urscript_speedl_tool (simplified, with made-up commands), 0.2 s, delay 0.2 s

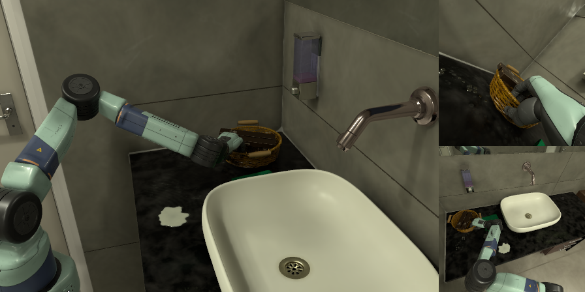R 4 673 1225, 20 87 46, 33 -50 80, 0, tips 18 40 124, 23 58 125, 6 50 125, -12 50 122, -26 52 109. Camera 729, -2 46 89, 100 5 0

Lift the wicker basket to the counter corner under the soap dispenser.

speedl(in_tool([-0.001, -0.005, 0.003, 0.00, 0.00, 0.00]), a=5)
rq_move(253)
set_thumb([0.000, 0.000, 0.000])
set_index([0.000, 0.000, 0.000])
set_middle([0.000, 0.000, 0.000])
set_ring([0.000, 0.000, 0.000])
set_little([0.000, 0.000, 0.000])
